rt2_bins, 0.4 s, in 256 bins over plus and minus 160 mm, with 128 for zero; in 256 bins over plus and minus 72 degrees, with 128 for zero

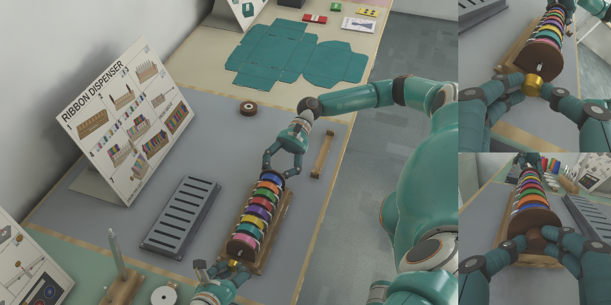R 458 -109 834, 11 96 -27, 96 -4 26, 16, tips 0 -16 144, 12 16 146, -12 17 146. L 455 209 839, 0 -90 -44, -86 -23 46, 16, tips 0 15 144, 12 -20 147, -12 -18 147. Base. Camera 236 762 1750, 28 -68 -68, -93 -37 -1

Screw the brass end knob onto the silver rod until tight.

0 128 127 127 128 73 127 254 128 134 123 128 123 126 128 123 125 128 128 128 128 128 128 252 128 128 128 128 128 128 128 128 128 128 128 128
